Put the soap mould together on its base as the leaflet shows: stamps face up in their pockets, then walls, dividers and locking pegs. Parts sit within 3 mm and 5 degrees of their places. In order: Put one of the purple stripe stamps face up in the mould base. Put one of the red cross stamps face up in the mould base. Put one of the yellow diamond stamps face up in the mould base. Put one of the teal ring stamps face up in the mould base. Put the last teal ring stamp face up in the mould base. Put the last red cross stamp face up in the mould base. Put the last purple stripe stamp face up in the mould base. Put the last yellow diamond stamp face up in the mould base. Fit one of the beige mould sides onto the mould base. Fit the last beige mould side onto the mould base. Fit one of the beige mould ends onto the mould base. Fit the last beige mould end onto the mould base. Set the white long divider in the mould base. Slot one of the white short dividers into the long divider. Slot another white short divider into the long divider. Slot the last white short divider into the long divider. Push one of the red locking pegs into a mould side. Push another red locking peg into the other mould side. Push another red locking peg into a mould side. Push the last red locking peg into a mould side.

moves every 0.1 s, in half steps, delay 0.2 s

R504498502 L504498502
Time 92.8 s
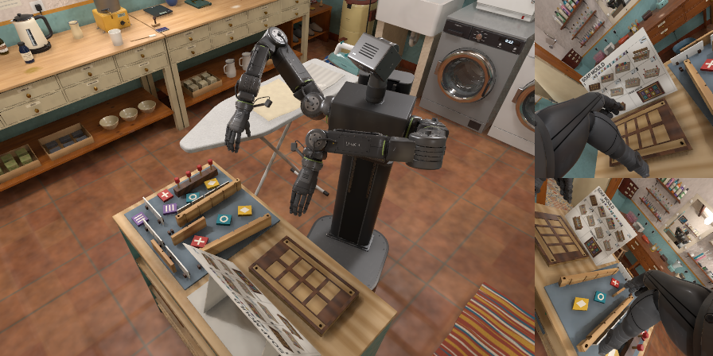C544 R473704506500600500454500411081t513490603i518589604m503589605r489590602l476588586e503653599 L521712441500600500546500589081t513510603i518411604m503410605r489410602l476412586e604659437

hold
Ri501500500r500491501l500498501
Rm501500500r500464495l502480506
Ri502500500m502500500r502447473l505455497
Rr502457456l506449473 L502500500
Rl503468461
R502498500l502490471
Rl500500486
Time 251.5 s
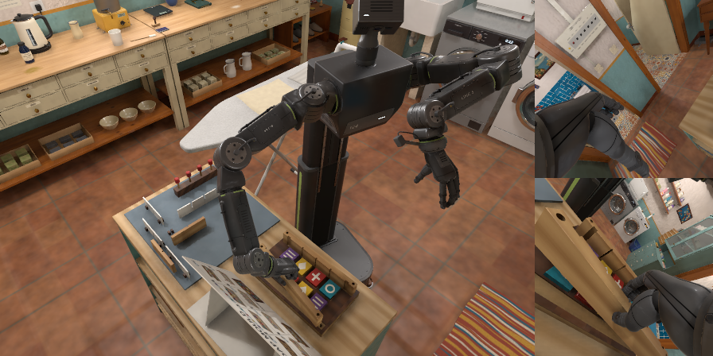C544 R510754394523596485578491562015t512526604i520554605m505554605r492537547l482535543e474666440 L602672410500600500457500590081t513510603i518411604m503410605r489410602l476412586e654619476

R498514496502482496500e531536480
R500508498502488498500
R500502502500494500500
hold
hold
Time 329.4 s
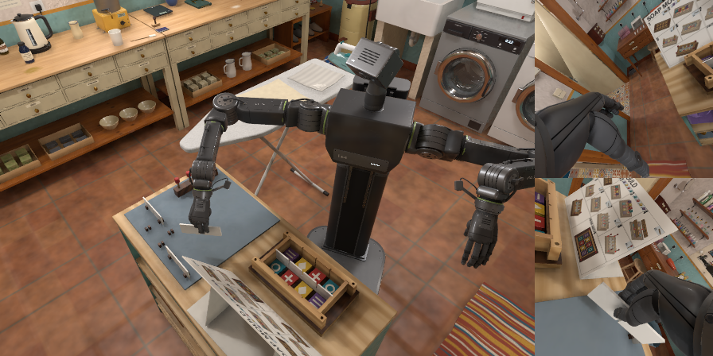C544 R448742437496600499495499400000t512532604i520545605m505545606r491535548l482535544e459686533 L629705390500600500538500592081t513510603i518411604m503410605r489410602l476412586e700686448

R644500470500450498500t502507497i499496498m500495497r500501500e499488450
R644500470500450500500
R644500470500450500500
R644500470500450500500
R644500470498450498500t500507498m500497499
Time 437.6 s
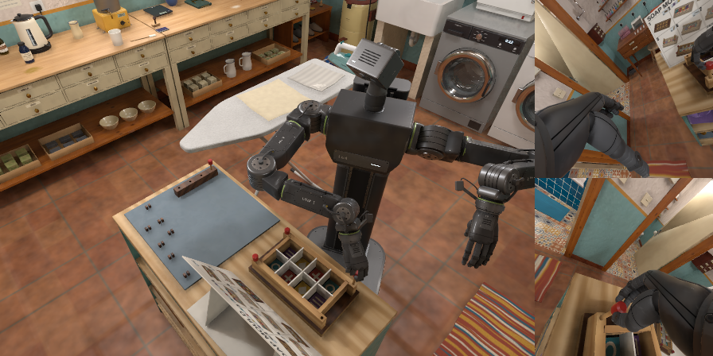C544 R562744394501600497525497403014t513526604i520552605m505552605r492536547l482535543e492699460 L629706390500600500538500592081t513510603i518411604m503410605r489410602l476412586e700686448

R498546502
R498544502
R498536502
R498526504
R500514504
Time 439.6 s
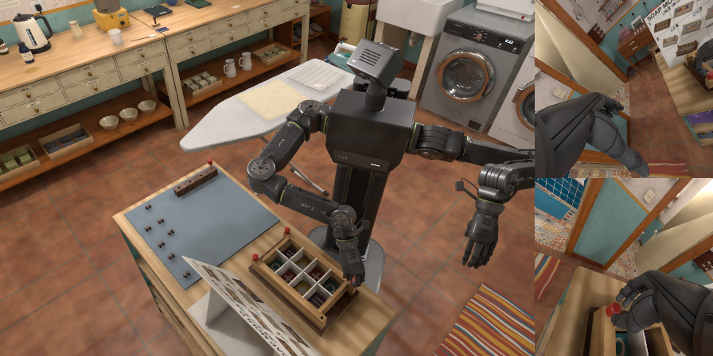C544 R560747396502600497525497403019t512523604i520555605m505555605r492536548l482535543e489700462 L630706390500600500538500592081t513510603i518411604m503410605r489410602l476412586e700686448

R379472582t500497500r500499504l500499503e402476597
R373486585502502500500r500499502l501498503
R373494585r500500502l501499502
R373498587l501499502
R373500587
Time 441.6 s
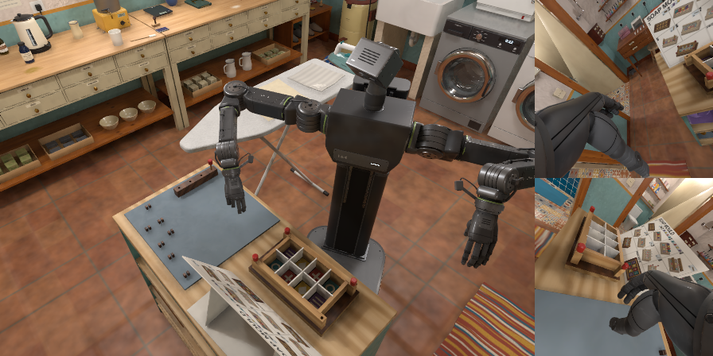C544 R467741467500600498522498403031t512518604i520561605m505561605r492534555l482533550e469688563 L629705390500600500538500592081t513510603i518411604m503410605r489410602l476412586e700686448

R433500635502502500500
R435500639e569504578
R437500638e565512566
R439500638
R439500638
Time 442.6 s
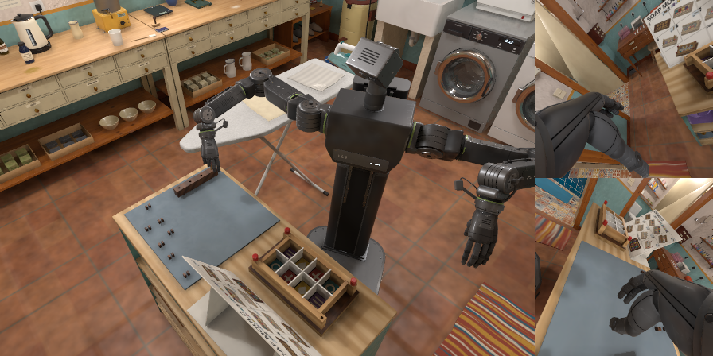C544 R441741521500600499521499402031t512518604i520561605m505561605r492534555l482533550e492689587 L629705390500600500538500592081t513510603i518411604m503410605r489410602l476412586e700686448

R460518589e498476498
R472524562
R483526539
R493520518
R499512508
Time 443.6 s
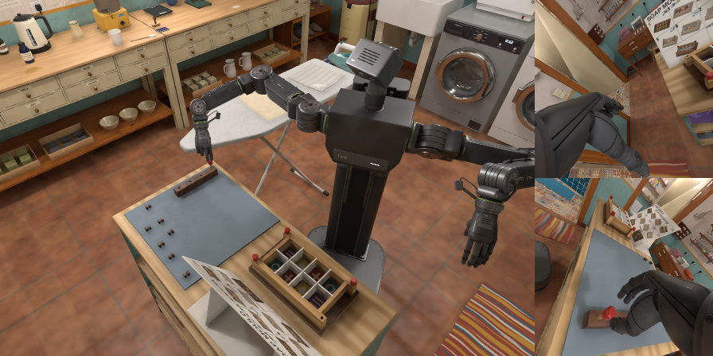C544 R433746539500600500520500402031t512518604i520561605m505561605r492534555l482533550e492687588 L629705390500600500538500592081t513510603i518411604m503410605r489410602l476412586e700686447

hold
hold
R504500500
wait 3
R502518500
R502534500
R502542500
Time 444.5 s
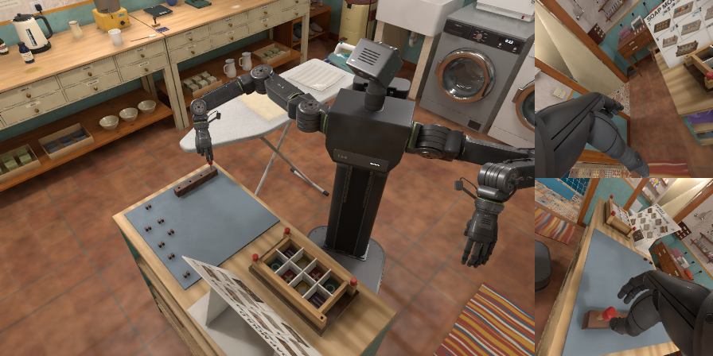C544 R434747539500600500520500402031t512518604i520561605m505561605r492534555l482533550e493687588 L629705390500600500538500592081t513510603i518411604m503410605r489410602l476412586e700686447

R502538502
R502526502
hold
hold
Rt500503500i500497500m500498500
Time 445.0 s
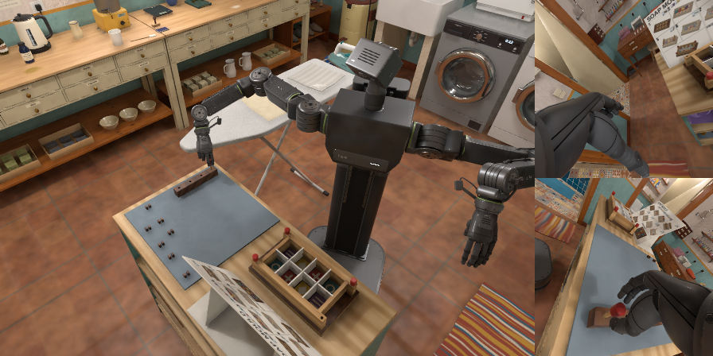C544 R434754539500600500520500402031t512518604i520561605m505561605r492534555l482533550e492689587 L629705390500600500538500592081t513510603i518411604m503410605r489410602l476412586e700686447

Rt500508500i500491500m500492500
Rt500502500i500498500m500499500
Rt501506499i499497499m500497499r500500499l500500499
Rt500503500i499496500m500497500r500499500
hold
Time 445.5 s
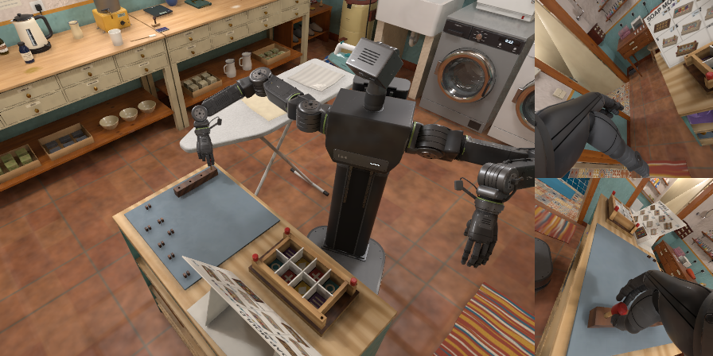C544 R434754539500600500520500402022t512522604i520556605m505557605r492534555l482533550e492689587 L629705390500600500538500592081t513510603i518411604m503410605r489410602l476412586e700686447

Rt500502500i500496500m500496500r500500501
Rt501500500i500499500m501500500l500500501
Rt501505498i500498499m500499499r500500499l501500500
Rt501509498i500497499m500497499r500500497l501500498
Rt500507498m500497499
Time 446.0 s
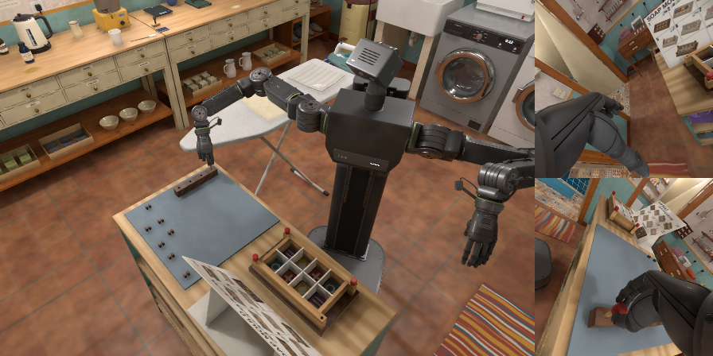C544 R434754539500600500520500402016t513525604i520552605m506554605r492534556l482533550e492689587 L629705390500600500538500592081t513510603i518411604m503410605r489410602l476412586e700686447

Rt500504499r500500497l500500498
Rl500500498
Rr500500498
Rr500501498l500500498
hold
hold
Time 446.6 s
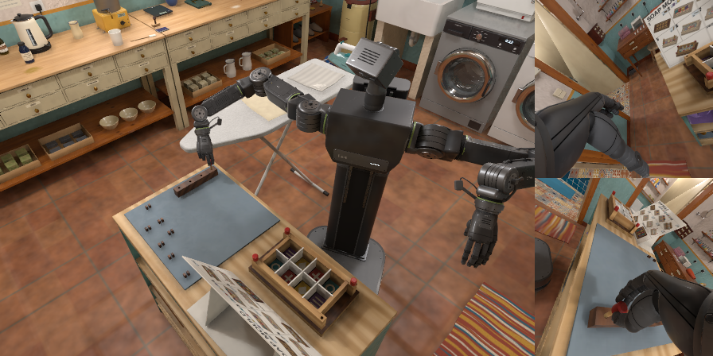C544 R434754539500600500520500402015t513526604i520552605m506554605r492534550l482533545e492689587 L629705390500600500538500592081t513510603i518411604m503410605r489410602l476412586e700686447

R500490500
R500482500
R502470500
R502460502
R502454502
R500454500
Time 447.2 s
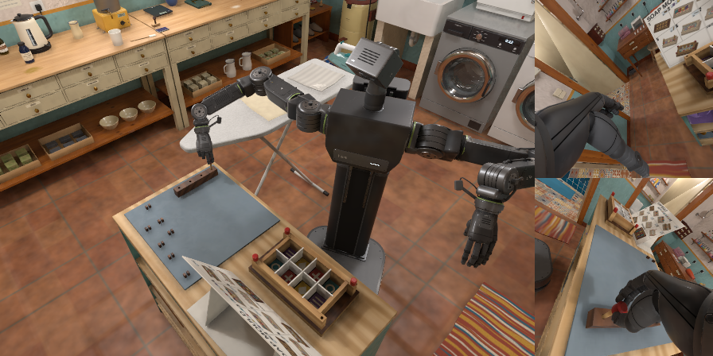C544 R434750539500600500520500402015t513526604i520552605m506554605r492534550l482533545e492688588 L629705390500600500538500592081t513510603i518411604m503410605r489410602l476412586e700686447

R502460500
R500470500500500498500
R502482500
hold
hold
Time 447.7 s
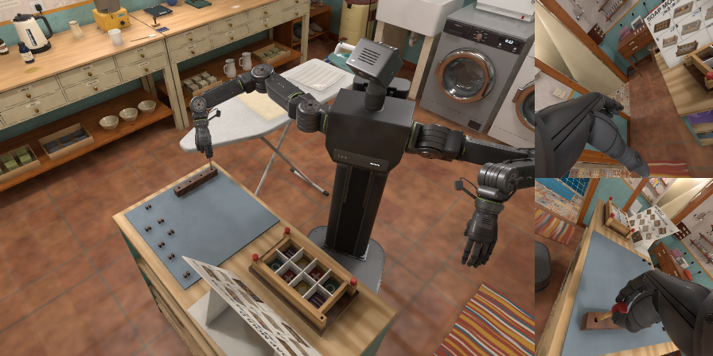C544 R434743539500600500520500402015t513526604i520552605m506554605r492534550l482533545e493686588 L629705390500600500538500592081t513510603i518411604m503410605r489410602l476412586e700686447

R500498500
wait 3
R509480489
R520464475e508472503
R540456445e512452503
R557460420
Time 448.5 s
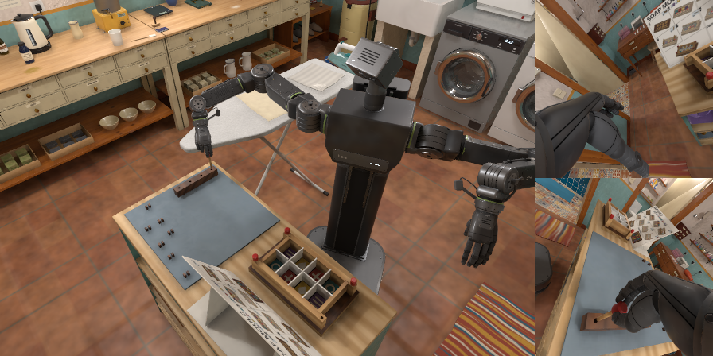C544 R434741538500600500520500402015t513526604i520552605m506554605r492534550l482533545e494684588 L629705390500600500538500592081t513510603i518411604m503410605r489410602l476412586e700686447

R571472399500498500500t501505499r500501499l500501499
R579482387t501506499
R584490382t501507498i499497499r500501498
R586494380m499497499l500501499
R588496378t500508498i499496499m499496499r499501498
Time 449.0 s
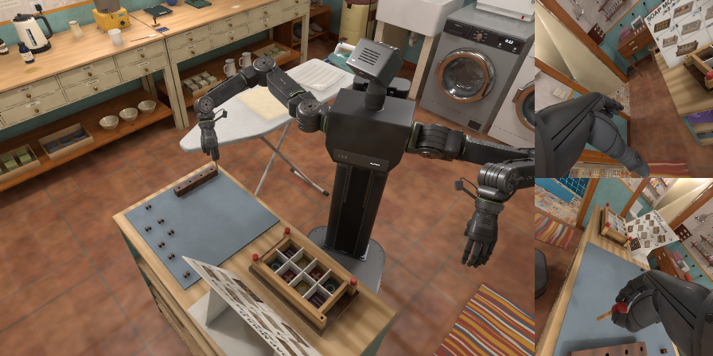C544 R446735521500600501521501402014t513526604i520552605m506554605r492535549l482534544e494677588 L629705390500600500538500592081t513510603i518411604m503410605r489410602l476412586e700686447

R588498378l500501499
R586500378
R586500378496498498500
R586500378
R588498378
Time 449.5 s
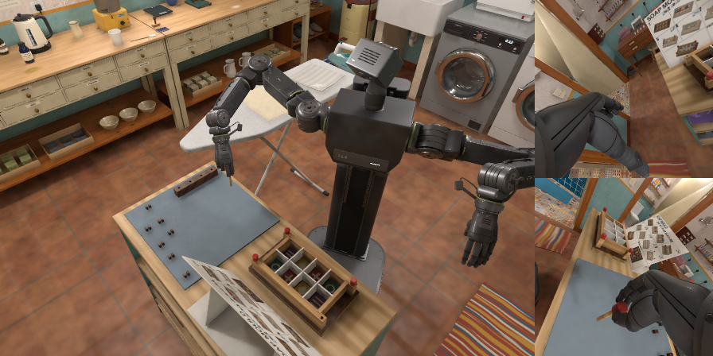C544 R462735496500600501521501402014t513527604i520552605m505553605r491536547l482535543e486673581 L629705390500600500538500592081t513510603i518411604m503410605r489410602l476412586e700686447

R588498378
R588498378
R588500378496498500500
R586500378
R586498378
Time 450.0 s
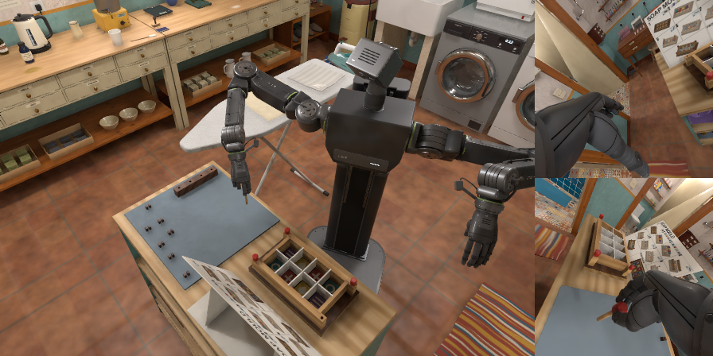C544 R479735472500600501522501402014t513527604i520552605m505553605r491536547l482535543e471676564 L629705390500600500538500592081t513510603i518411604m503410605r489410602l476412586e700686447

R586496376
R586496376
R586496376e475594331
R586496378e493578328
R586498378e509562329
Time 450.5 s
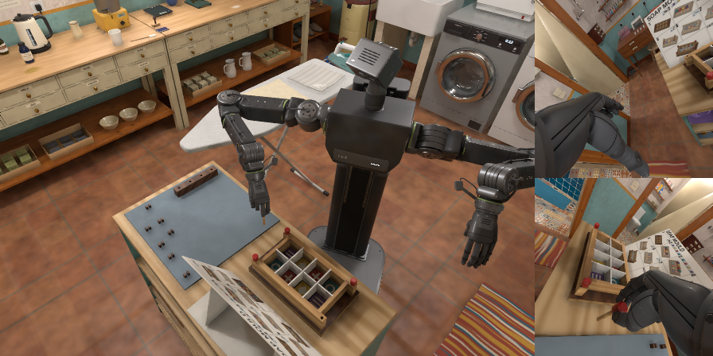C544 R497735445501600500523500403014t513527604i520552605m505553605r491536547l481535543e459696535 L629705390500600500538500592081t513510603i518411604m503410605r489410602l476412586e700686448

R586498378498498502500
R586498378
R588498378
R586498378e554512354
R586498380496500500500e561492362
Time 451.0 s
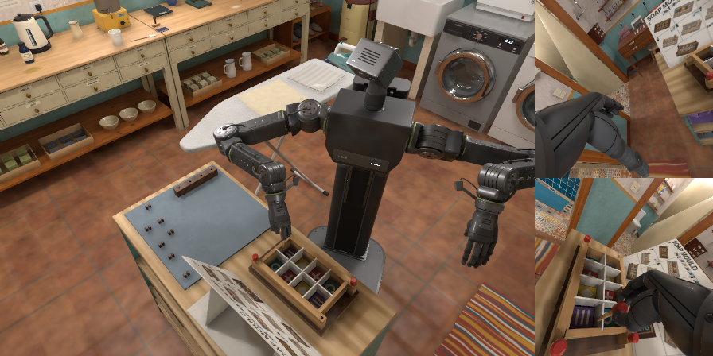C544 R511735423500600500524500403014t513527604i520552605m505553605r491536547l482535543e463706502 L629706390500600500538500592081t513510603i518411604m503410605r489410602l476412586e700686448

R586498380e566478371
R586498380e576478377
R584496380
R580498384
R575498393496498502500
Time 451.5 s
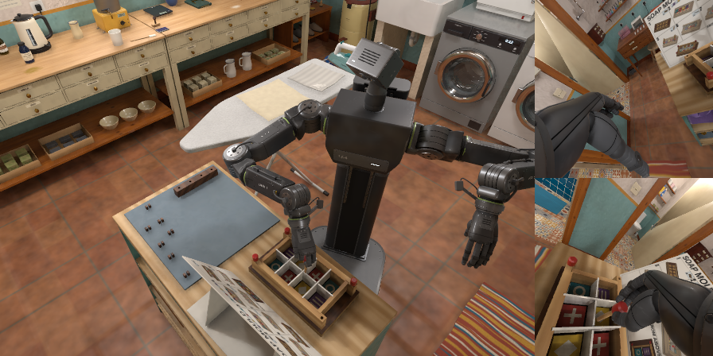C544 R528735398501600500524499403014t513527604i520552605m505553605r491536547l482535543e476704476 L629706390500600500538500592081t513510603i518411604m503410605r489410602l476412586e700686448

R564498408
R553498422t499507498
R538502443
R526506462
R513504481
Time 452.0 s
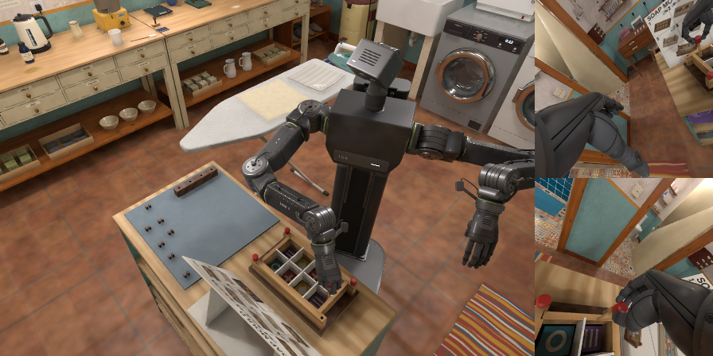C544 R542735378500600499525499403014t513527604i520552605m505553605r491536547l482535543e492703461 L630706390500600500538500592081t513510603i518411604m503410605r489410602l476412586e700686448

R505502492
hold
hold
hold
hold
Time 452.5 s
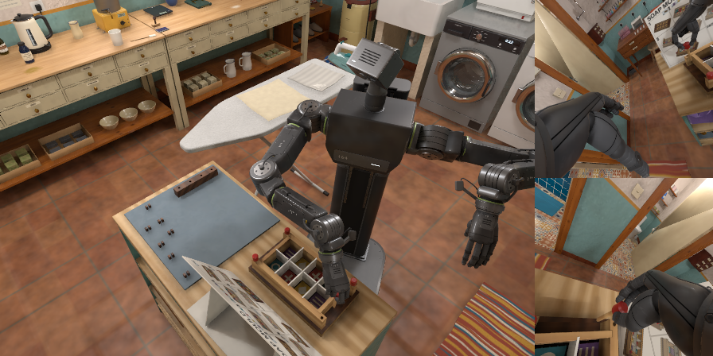C544 R544736374500600498525498403013t512527604i520552605m505554605r491536547l482535543e495703459 L629706390500600500538500592081t513510603i518411604m503410605r489410602l476412586e700686448

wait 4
R498498504
R496498504
hold
R496498504
hold
hold
hold
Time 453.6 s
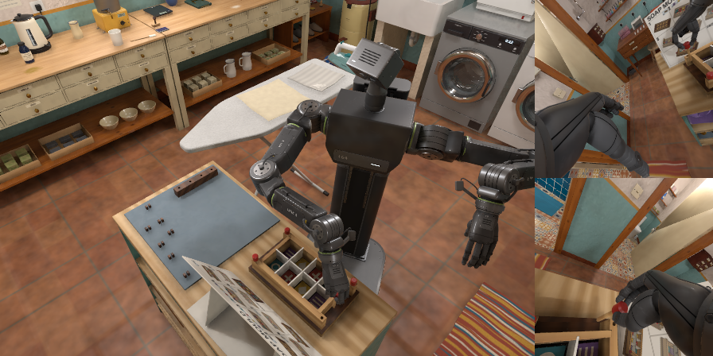C544 R544736374500600498525498403013t512527604i520552605m505554605r491536547l482535543e495703459 L629706390500600500538500592081t513510603i518411604m503410605r489410602l476412586e700686448

R488498495
R475498486500500498500
R464498478t501507498i499496499m501495498
R462498476
R460498475
R462498476498500500500
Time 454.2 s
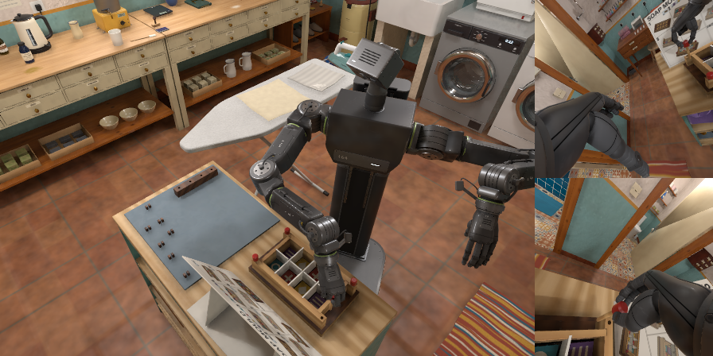C544 R539736371500600498525498403014t512526604i520551605m506553605r491536547l482535543e495703459 L629706390500600500538500592081t513510603i518411604m503410605r489410602l476412586e700686448

R473502484
R484504493
hold
hold
hold
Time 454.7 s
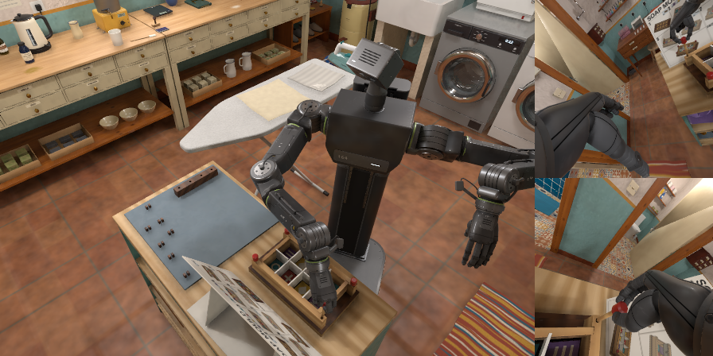C544 R535736368500600498525498403014t513526604i520551605m506553605r491536547l482535543e496703458 L629706390500600500538500592081t513510603i518411604m503410605r489410602l476412586e700686448

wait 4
R500500500
R500500498
hold
hold
hold
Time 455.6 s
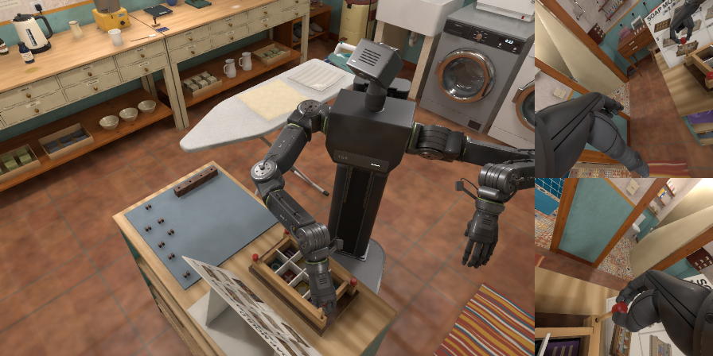C544 R535737367500600498525498403014t513526604i520551605m506553605r491536547l481535543e496703458 L629706390500600500538500592081t513510603i518411604m503410605r489410602l476412586e700686448

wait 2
R498502502
R496504502
R496506502
R498508504
R498508504
R498508504t502508498m499495498
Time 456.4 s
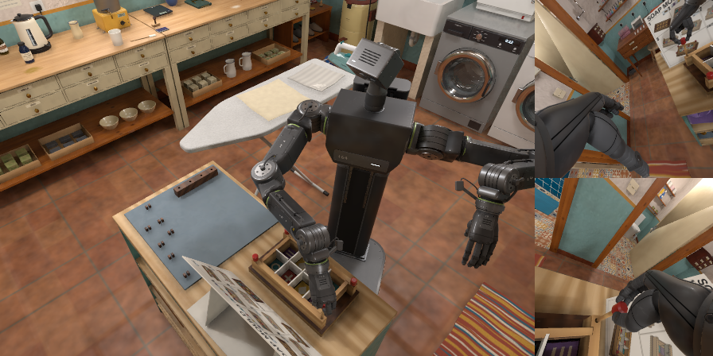C544 R534738367500600498525498403014t513526604i520551605m506553605r491536547l482535543e496703458 L629706390500600500538500592081t513510603i518411604m503410605r489410602l476412586e700686448

R498506502
hold
hold
hold
hold
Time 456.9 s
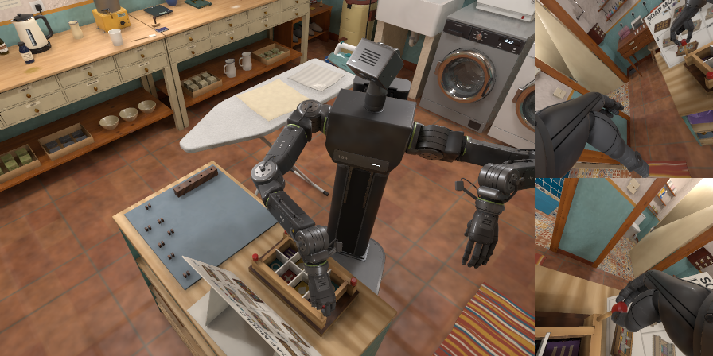C544 R534739367500600498525498403014t514526604i519551605m505553605r491536547l481535543e496704458 L629706390500600500538500592081t513510603i518411604m503410605r489410602l476412586e700686448

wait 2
R500512504t499508498m500496498
R500526504
R498540504
R498544502
R498546502e506516502
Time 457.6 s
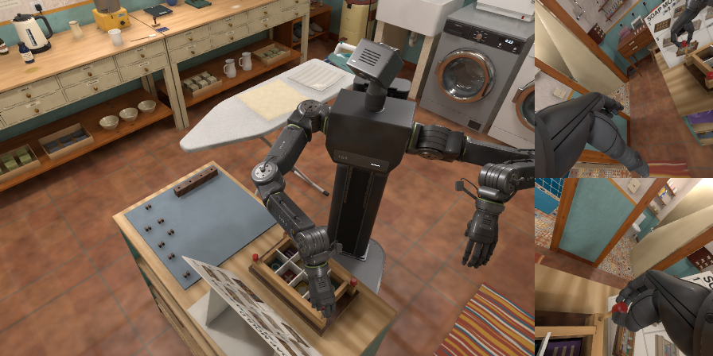C544 R534742367500600498525498403014t513526604i519551605m505553605r491536547l482535543e496705459 L629706390500600500538500592081t513510603i518411604m503410605r489410602l476412586e700686448

R500546502
R500544504
R500542504
R498534504
R498524502
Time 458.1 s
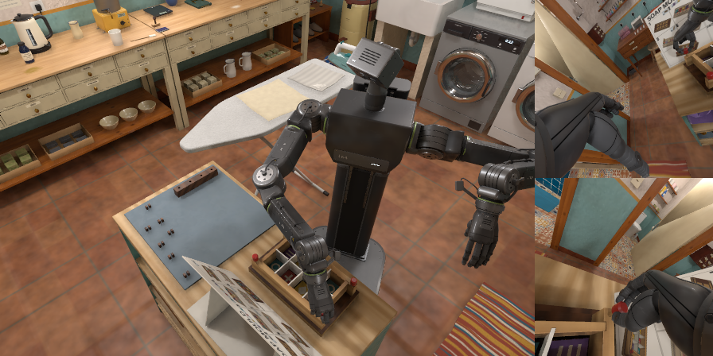C544 R534752367500600498525498403014t513526604i519551605m505553605r491536547l482535543e497709459 L629706390500600500538500592081t513510603i518411604m503410605r489410602l476412586e700686448

hold
R500506502
hold
hold
R498502502
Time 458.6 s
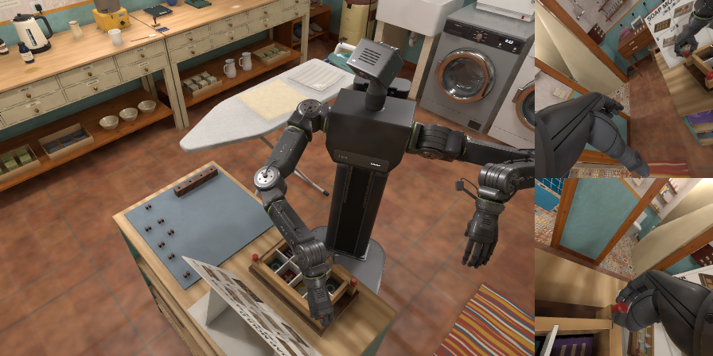C544 R534755367500600498525498403013t513526604i519551605m505553604r491536547l482535543e498711459 L629705390500600500538500592081t513510603i518411604m503410605r489410602l476412586e700686448

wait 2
Rt500504499i500498499m500498499
R498500502t500499500i500499500m500499500
Ri500501500m500501500
R498494502t500499500i500502500m500502500
R498464504t500498500i500503500m500503500
R498428506t500501500i499500500m500501500
R495392516t500495500i500506500m500505500r500500501l500500501
R490372531502500500500t500490500i500512500m500511500r500498503l500498502
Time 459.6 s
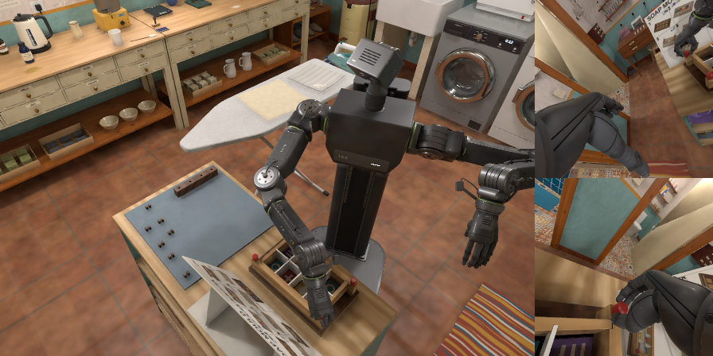C544 R534753367500600498525498403019t513523604i520554605m505555604r491536547l482535543e497709459 L629706390500600500538500592081t513510603i518411604m503410605r489410602l476412586e700686448

R482372555t500485500i501516500m500515501r501497504l501497503e447444522
R471384582m500511501r500499504l500499503e430448537
R461412607r500500503l500500503e412462562
R454438627r500500503l501500502e405460577
R451464640504500500500l501499502e404472593
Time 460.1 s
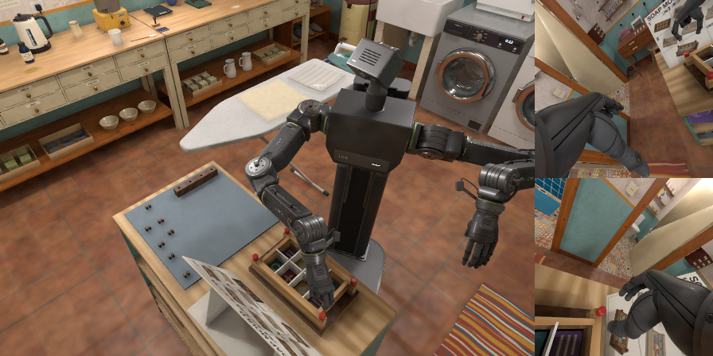C544 R532730376500600498525498403047t513510604i520569605m505570605r492534552l482533547e486699465 L629706390500600500538500592081t513510603i518411604m503410605r489410602l476412586e700686448

R450482646r500500502l501499502e411484602
R451494642r500500502e419480608
R455498633l500500501e431476605
R460500617506498500500e444476596
R466500598
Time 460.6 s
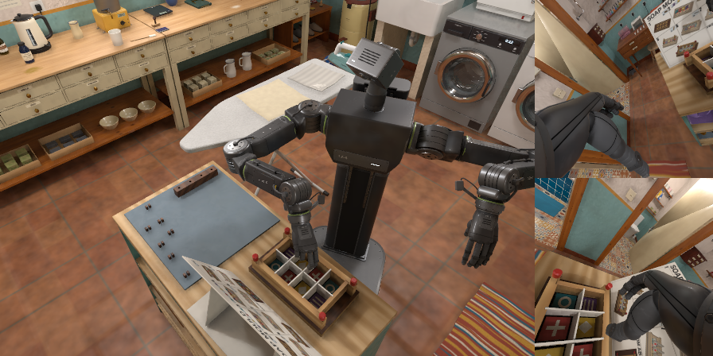C544 R522723402500600498524498403050t513508604i520570605m505571605r492534555l482532550e468695485 L629705390500600500538500592081t513510603i518411604m503410605r489410602l476412586e700686448

R478500566
R488500537
R495500516502500500500
R498500506
hold
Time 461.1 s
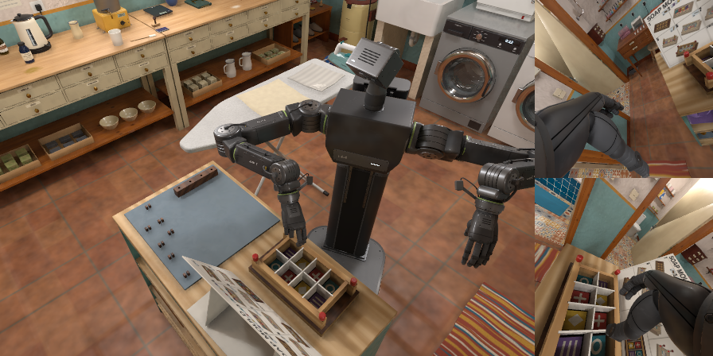C544 R518723417500600500525500403050t513508604i520570605m505571605r492534556l482532550e463693496 L629705390500600500538500592081t513510603i518411604m503410605r489410602l476412586e700686448

hold
hold
hold
hold
hold
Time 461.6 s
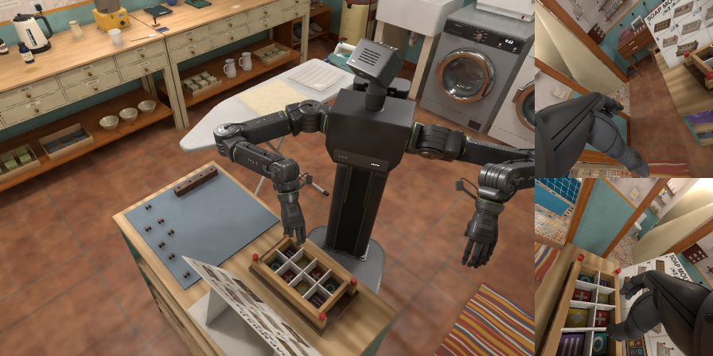C544 R517724417500600500525500403050t513508604i520570605m505571605r492534556l482532550e463693496 L629706390500600500538500592081t513510603i518411604m503410605r489410602l476412586e700686448

hold
hold
hold
hold
hold
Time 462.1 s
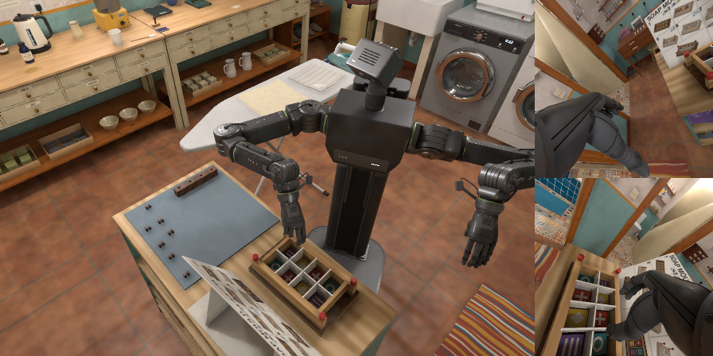C544 R517724417500600500525500403050t513508604i520570605m505571605r492534556l482532550e463693496 L629706390500600500538500592081t513510603i518411604m503410605r489410602l476412586e700686448

done
